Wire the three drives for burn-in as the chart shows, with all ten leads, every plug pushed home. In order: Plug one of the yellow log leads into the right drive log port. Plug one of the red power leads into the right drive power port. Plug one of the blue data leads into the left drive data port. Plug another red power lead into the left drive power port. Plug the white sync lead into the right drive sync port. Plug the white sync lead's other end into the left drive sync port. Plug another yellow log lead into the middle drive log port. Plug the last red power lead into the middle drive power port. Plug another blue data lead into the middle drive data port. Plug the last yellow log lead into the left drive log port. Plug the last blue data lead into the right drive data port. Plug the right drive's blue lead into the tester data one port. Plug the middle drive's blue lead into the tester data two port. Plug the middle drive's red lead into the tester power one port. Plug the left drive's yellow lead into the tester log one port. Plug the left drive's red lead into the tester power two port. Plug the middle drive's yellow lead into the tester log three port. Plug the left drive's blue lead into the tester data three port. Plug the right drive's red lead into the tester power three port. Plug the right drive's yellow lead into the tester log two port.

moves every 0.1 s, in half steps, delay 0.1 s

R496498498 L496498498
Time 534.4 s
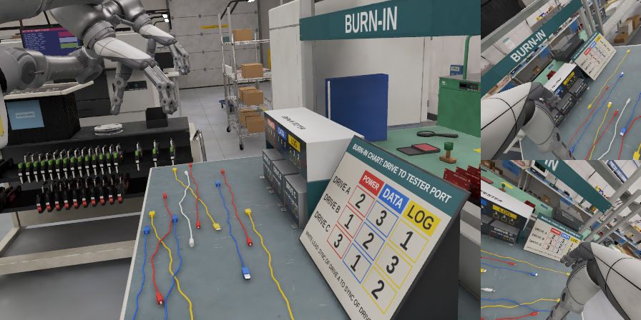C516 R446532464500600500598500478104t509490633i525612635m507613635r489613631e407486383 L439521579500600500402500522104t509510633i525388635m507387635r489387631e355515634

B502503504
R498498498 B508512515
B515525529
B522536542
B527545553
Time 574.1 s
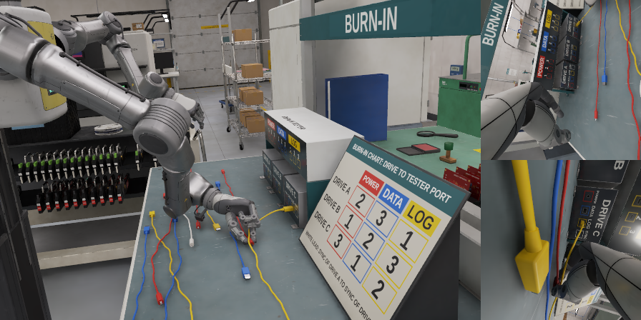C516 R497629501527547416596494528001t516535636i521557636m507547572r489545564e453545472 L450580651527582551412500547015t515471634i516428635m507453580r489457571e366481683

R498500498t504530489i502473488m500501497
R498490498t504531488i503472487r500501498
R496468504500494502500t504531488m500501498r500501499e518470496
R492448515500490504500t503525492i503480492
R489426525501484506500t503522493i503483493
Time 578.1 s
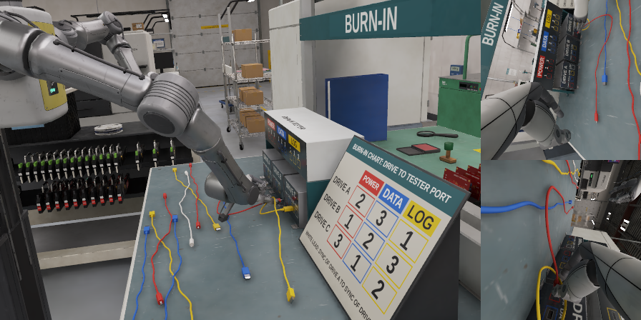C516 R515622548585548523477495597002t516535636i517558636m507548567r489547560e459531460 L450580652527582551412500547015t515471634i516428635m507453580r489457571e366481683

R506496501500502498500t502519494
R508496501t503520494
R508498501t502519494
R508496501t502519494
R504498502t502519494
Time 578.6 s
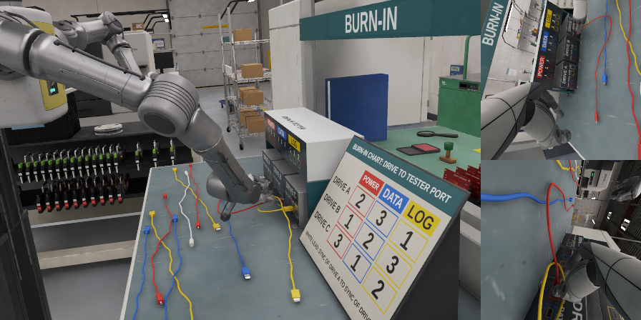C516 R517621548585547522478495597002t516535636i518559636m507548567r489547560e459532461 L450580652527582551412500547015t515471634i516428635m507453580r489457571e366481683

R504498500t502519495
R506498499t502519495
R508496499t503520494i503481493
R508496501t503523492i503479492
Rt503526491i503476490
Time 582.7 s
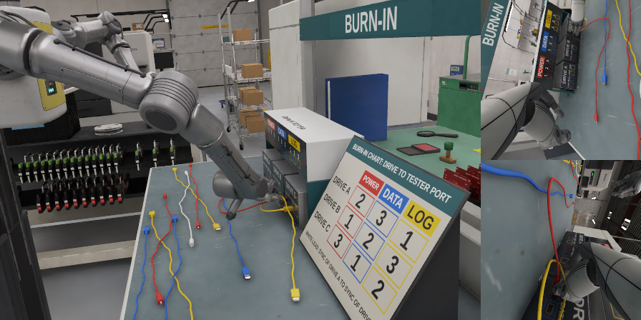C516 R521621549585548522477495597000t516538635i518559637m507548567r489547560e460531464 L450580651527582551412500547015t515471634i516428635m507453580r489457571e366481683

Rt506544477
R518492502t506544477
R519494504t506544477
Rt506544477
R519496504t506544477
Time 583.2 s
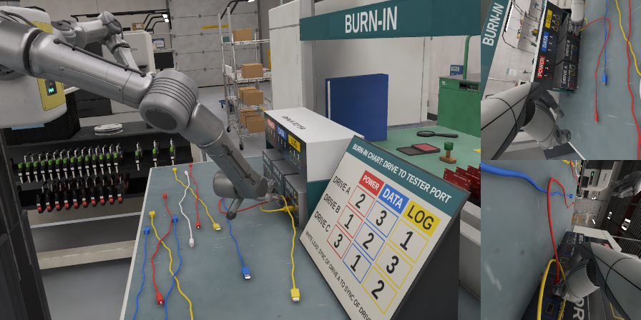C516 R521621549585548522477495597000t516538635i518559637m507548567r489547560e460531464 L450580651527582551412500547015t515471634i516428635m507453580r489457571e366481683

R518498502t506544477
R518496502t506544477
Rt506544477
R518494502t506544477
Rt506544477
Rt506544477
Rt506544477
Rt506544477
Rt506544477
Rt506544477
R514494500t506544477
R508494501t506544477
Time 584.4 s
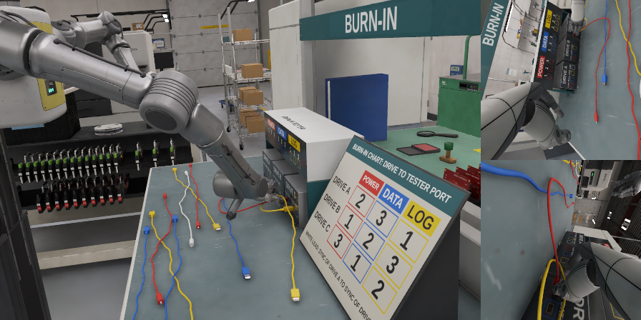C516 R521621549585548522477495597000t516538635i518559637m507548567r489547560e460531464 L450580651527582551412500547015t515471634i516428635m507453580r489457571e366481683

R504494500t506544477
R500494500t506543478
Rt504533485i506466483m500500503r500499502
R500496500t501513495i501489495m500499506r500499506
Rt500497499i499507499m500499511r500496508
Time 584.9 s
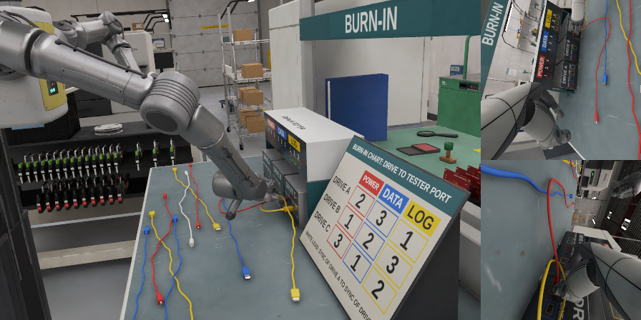C516 R521621549585548522478495597000t516538635i518559637m507548568r489546560e460531463 L451580652527582551412500547015t515471634i516428635m507453580r489457571e366481683

Rt500496499i499510498m500499509r500498508
Rt499496499i499510498r500499506
R498496498i499507500m500500502
Ri500502501m500500501
Rt500500501i500499501
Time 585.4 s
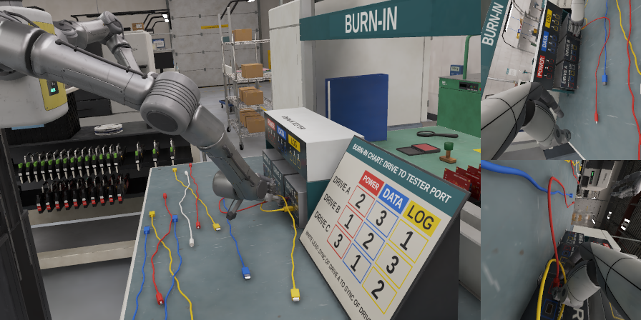C516 R521621549585548522478495597009t516533634i517569634m507547579r489544571e460531463 L450580652527582551412500547015t515471634i516428635m507453580r489457571e366481683

hold
R496494496
R487482495t500501500
R477468495
R463456492e504476463
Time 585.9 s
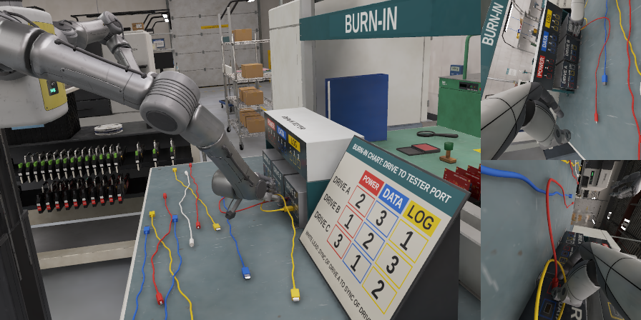C516 R520620549585548522478495597009t516533635i517568635m507547580r489544571e460530461 L450580652527582551412500547015t515471634i516428635m507453580r489457571e366481683

R453450491e503474459
R453454491e502476464
R459462493
R475478495
hold
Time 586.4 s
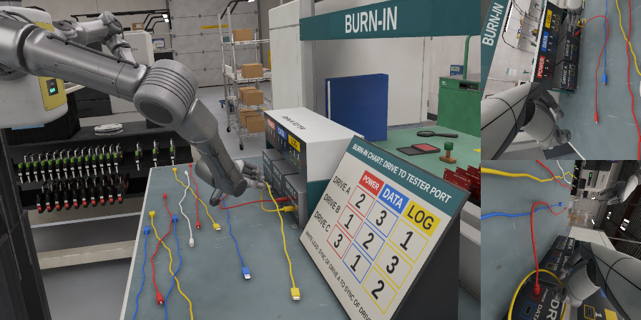C516 R510609547585548522478495597008t516533635i517568635m507547580r489544571e461524451 L450580651527582551412500547015t515471634i516428635m507453580r489457571e366481683

hold
hold
hold
Rt501504500i500497500
Rt501506500i500495500
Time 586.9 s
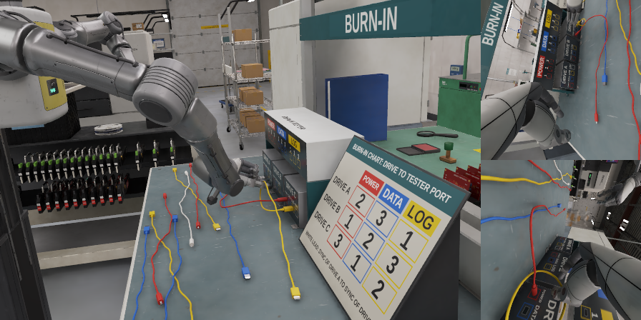C516 R509608547585548522478495597008t516533635i517568635m507547580r489544571e460524450 L450580652527582551412500547015t515471634i516428635m507453580r489457571e366481683

hold
Rt501505500i500495500
Rt501505500i501495500
Rt501505500i501495500
Rt501505500i501495500
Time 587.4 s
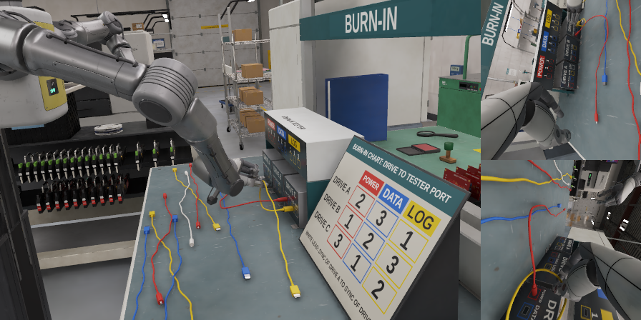C516 R509608547585548522478495597000t517541635i517561636m507547580r489544571e460524450 L450580652527582551412500547015t515471634i516428635m507453580r489457571e366481683

Rt501505500i501495500
R487500495500500504500t501505500i501495499
R473502489498500514500t501506500i501494499
R458508483497500525500t501508497i501491497
R449512478496500531500t503524489i504476489m500500497r500500497e502480484
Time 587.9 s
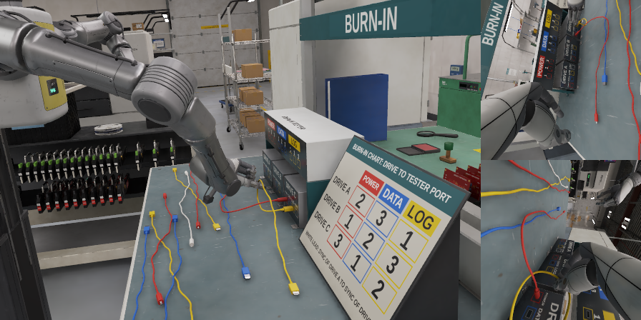C516 R505609546582553521478495597000t518546636i518557636m507547580r489544571e460523449 L450580652527582551412500547015t515471634i516428635m507453580r489457571e366481683

R447516478494500535500t505538478i507462478
R455518481494500535500t506542475i509458474m500500496r500500497
R464522486494500535500t506542476m500500497r500500497
R470524487496500535500t506541476m500500497r500500497
R477520489496500531500t505540477m500500497r500500497
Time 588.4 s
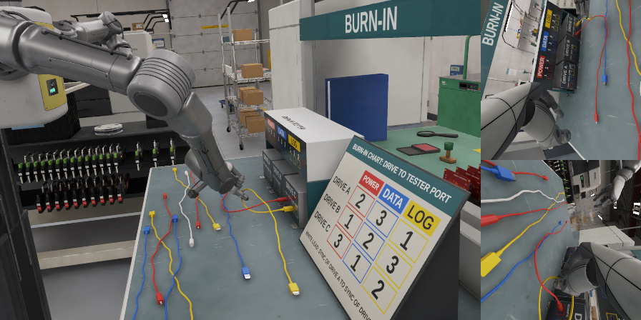C516 R493615541562577518480493598000t518548634i518557636m507547575r489544567e460520444 L450580652527582551412500547015t515471634i516428635m507453580r489457571e366481683

R480516488497500525500t505540477m500500497r500501497
R485508494498500516500t504535480i508462478r500500499
Rt501515492i504481491m500500502r500500502
Rt498490499i500506498m500500506r500499506
Rt497481500i498517500m500500507r500500506
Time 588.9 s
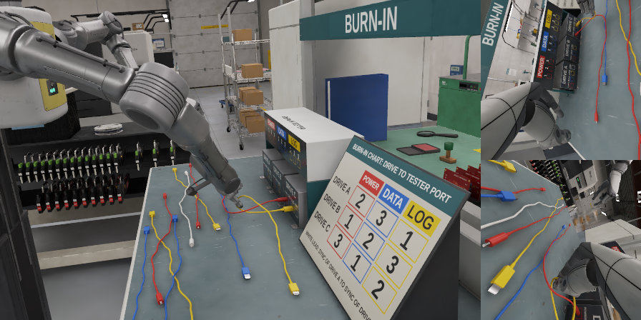C516 R490619539549586516481492598000t518546634i518556635m507547573r489544566e457525440 L450580651527582551412500547015t515471634i516428635m507453580r489457571e366481683

Ri498518500m500500505
Rt498488501i499512501r500500502
Rm500500501
hold
R494490497498500504500
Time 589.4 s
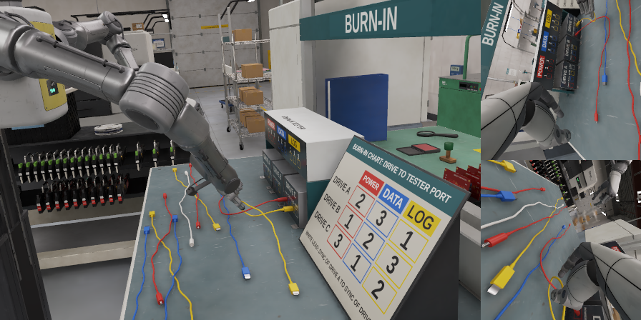C516 R490619540549586516481492598015t515529634i517573635m507547580r489543571e457525440 L450580651527582551412500547015t515471634i516428635m507453580r489457571e366481683

R489474495498500514500
R487454491496500521500
R482438486497500523500
R480434482498500518500
R481436478499500510500e498454470
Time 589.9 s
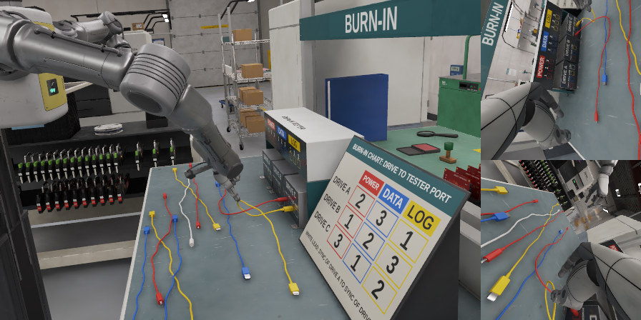C516 R486610537536592514483492598016t515528634i517573635m507547580r489543571e459517438 L450580652527582551412500547015t515471634i516428635m507453580r489457571e366481683

R485444476e497460472
R489456479e498464480
R492472487e496482484
R495486493e497498494
Re498508498
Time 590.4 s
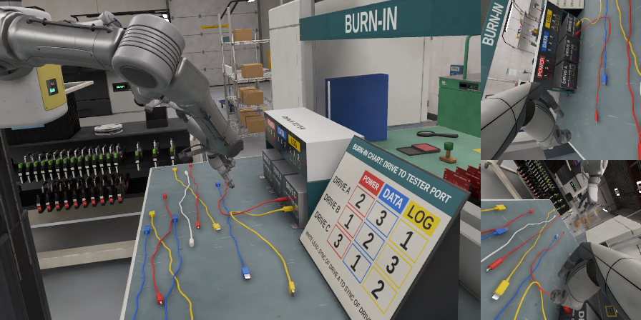C516 R484599533534593514483492598016t515528634i517573635m507547580r489543571e459505433 L450580651527582551412500547015t515471634i516428635m507453580r489457571e366481683

Re498508498
Re500504502
hold
hold
hold
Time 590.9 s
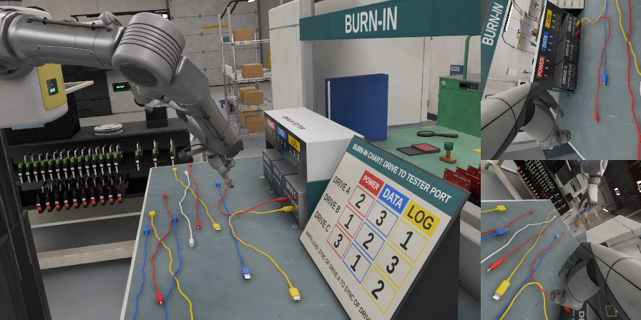C516 R483599533534593514483492598016t515528634i517573635m507547580r489543571e459504432 L450580652527582551412500547015t515471634i516428635m507453580r489457571e366481683

hold
R495494489500506500500t501503500i500499500 L529504491500494500500
R491490477498514498500t501504500 L558510481500486500500
R492484463495522495500t501511498i501492498m500500498r500500498 L554518465502478500500
R490480451495528493500t500501500i500498500m499500500r501500500e523376572 L533526454502472500500
R491476441493532493500t500505499i500496499r500500499e505412544 L514530444502468498500e600548474
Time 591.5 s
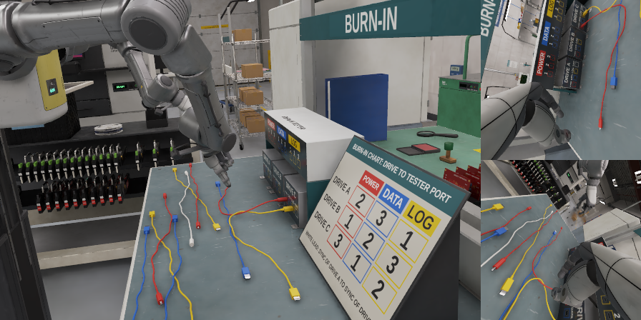C516 R483596528537592509494493600007t516535634i517569634m507547579r489543570e463489440 L459584647520582554407500536015t515471634i516428635m507453580r489457571e377486681

R488476435493536493500t499495501i499502501m500500501r500500501e497442512 L504530435502466498500
R488474433493536491500e491466493 L504532429502466500500
R490478433493536491500e489480475 L508540431502466500500
R501480437493536491500e486498465 L519554435502466500500
R516476444493536491500e485500459 L527566438502468500500
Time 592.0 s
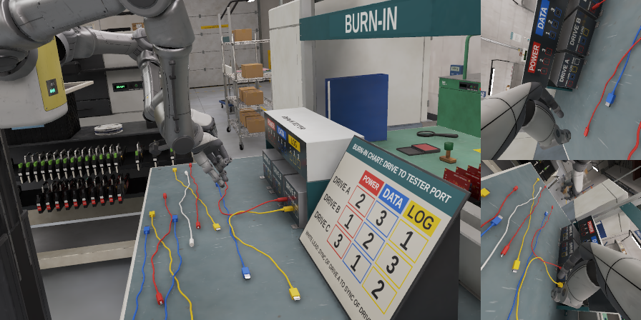C516 R481590510543590491525498597011t515531634i516570635m507547580r489543571e461474442 L462593632504582558400500507015t515471634i516428635m507453580r489457571e401500672

R528478446491536491500e485506459 L526576447502476500500
R534478448493536491500e483514458 L523574455502482500500
R532478448493534491500e483516458 L516568464502486500500
R530478450493532491500e483522460 L511556471500490498500
R525480457495530493500e486522465 L508540479500494498500
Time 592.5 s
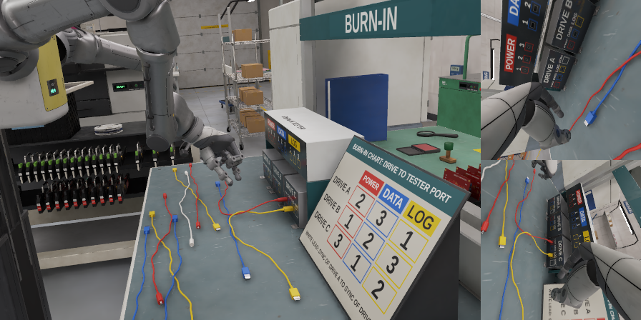C516 R489584496543585471554501584011t515531634i516570635m507547580r489543571e457475430 L468612620492581558401500487015t515471634i516428635m507453580r489457571e417519656

R512484462495524493500e486526469 L506530485500496500500
R478488470497516494500e481534462 L503516492
R445492476498510496500e476546452
R425494479498508496500e474554449 L498498500500500498500
R425496479498506498500e473554457
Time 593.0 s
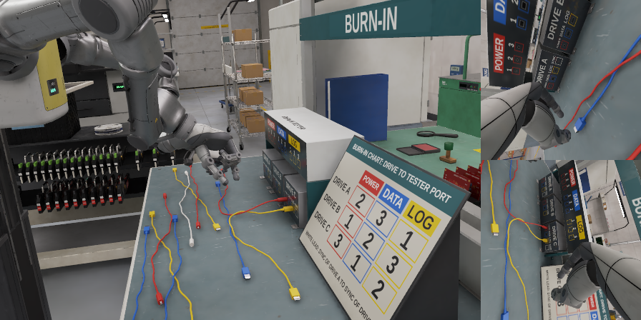C516 R485581487541583461568501573011t515531634i516570635m507547580r489543571e451483419 L469618617491581558401500485015t515471634i516428635m507453580r489457571e420525651

R452498485500504498500e480538470
R481498496
hold
hold
hold
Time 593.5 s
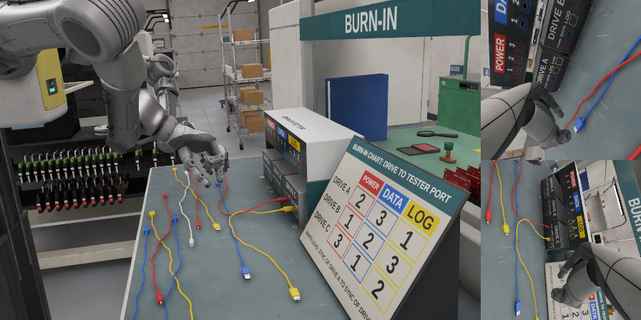C516 R477581484541582460570500572011t515531634i516570635m507547580r489543571e447490412 L469618617491581558401500485015t515471634i516428635m507453580r489457571e420525651

hold
R496498500 L496496500
R496498502 L496498502
hold
hold
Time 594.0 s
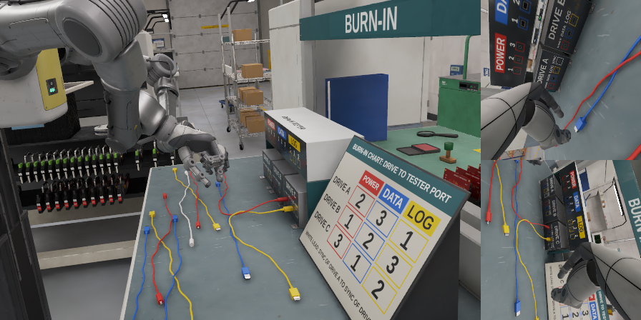C516 R477581484541582460570500572011t515531634i516570635m507547580r489543571e447490413 L469618618491581558401500485015t515471634i516428635m507453580r489457571e420525651

hold
hold
L496514500
L496530500
L496540500500502500500
L496540500
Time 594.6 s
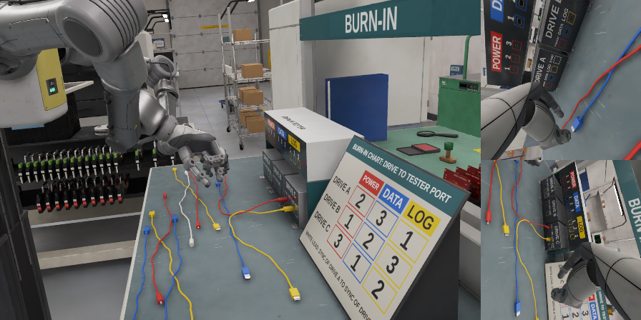C516 R477581484541582460570500572011t515531634i516570635m507547580r489543571e447491413 L469621618491581558401500484015t515471634i516428635m507453580r489457571e419527650

L496536500
L496528500
L498514500
hold
hold
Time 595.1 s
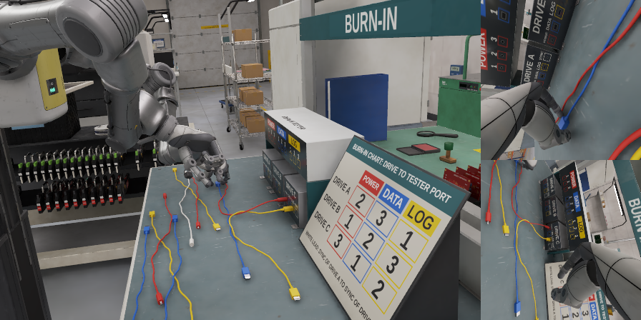C516 R477581484541582460570500572011t515531634i516570635m507547580r489543571e447491413 L468629618492581558401500485014t515471634i516428635m507453580r489457571e418533648

R498500500 Lt501497500i500501500
Lt501494500i500504500
hold
Lt501493500i500505500
Lt501492499i500505500
Lt501492499i500505500
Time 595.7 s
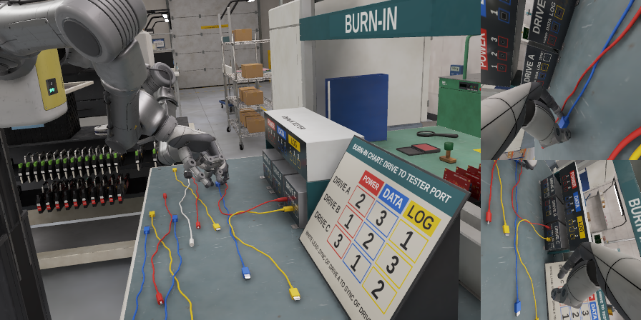C516 R477581484541582460570500572011t515531634i516570635m507547580r489543571e447491413 L468629618491581558401500485011t515469635i516431635m507453580r489457571e418533648

Lt502491499i501505500
Li501505500
Lt502492499i501506500
Lt501492498i501506498
Lt502483494i503514494m500500497r500500498
